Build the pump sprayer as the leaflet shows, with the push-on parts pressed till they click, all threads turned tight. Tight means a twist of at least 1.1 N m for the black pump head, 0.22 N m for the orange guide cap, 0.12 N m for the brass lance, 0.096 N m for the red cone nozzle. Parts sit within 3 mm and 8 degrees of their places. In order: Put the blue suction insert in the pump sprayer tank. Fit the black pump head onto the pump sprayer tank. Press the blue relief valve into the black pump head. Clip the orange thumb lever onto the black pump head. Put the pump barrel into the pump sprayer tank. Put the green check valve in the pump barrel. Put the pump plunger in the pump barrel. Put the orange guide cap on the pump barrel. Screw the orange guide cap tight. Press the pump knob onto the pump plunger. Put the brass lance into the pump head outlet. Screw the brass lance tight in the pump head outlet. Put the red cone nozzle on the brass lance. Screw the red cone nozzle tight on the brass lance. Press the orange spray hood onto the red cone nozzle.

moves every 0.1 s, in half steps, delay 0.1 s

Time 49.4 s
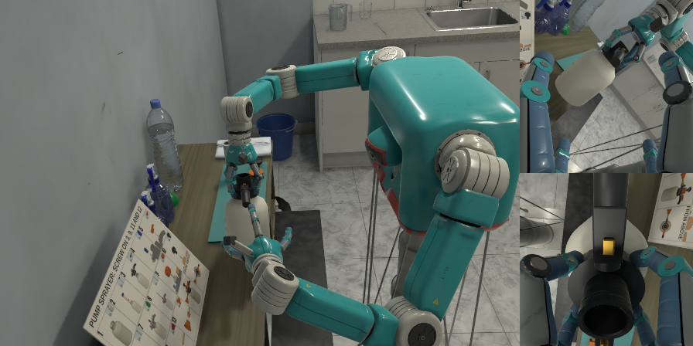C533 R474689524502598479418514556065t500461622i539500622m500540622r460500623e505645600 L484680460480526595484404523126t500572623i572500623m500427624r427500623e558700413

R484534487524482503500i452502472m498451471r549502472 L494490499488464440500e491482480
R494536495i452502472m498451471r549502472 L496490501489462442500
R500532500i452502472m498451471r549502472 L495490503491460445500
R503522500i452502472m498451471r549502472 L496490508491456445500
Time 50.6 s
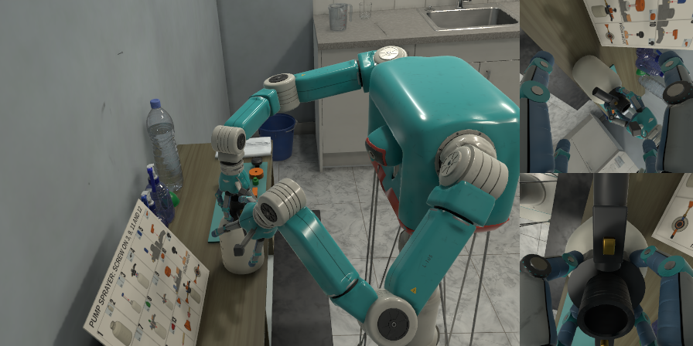C533 R470702521502600498411502545065t500461622i539500622m500540622r460500622e505646585 L479677463462574555409478466126t500572623i572500624m500427624r427500623e543686409

Ri452502472m498451471r549502472 L498494511499464481500e478472496
Ri452502472m498451471r549502472 L499496506500482493500
Ri452502472m498451471r549502472
Ri452502472m498451471r549502472
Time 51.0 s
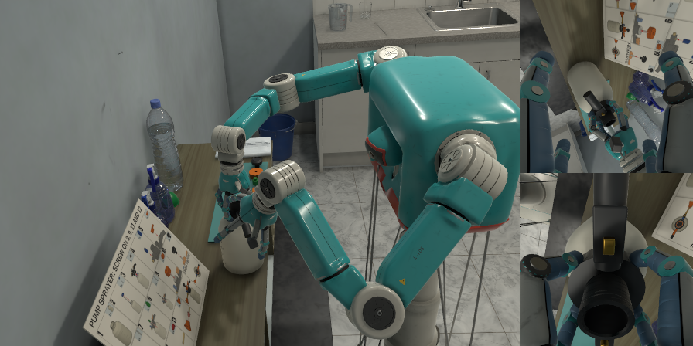C533 R470702521502600498411502545065t500461622i539500622m500540622r460500622e505646585 L477677466459582540422492438126t500572623i572500624m500427624r427500623e538681408

Ri452502472m498451471r549502472
Ri452502472m498451471r549502472
Ri452502472m498451471r549502472
Ri452502472m498451471r549502472 L501498502
Ri452502472m498451471r549502472
Ri452502472m498451471r549502472
Ri452502472m498451471r549502472
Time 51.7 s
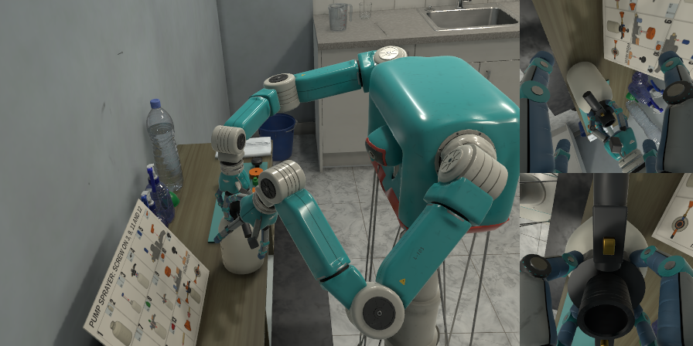C533 R470702521502600499411502545065t500461622i539500622m500540622r460500622e505646585 L477677466459582541422492438126t500572623i572500624m500427624r427500623e539681408

Ri452502472m498451471r549502472
R501504502500500500500t500527491i461502483m498460482r540502483
R501500502t500509498i485501497m499485497r515501497
R504496502500498500500t500499500i501500500m500501500r499500500
R502496503t500498500i501500500m500502500r498500500
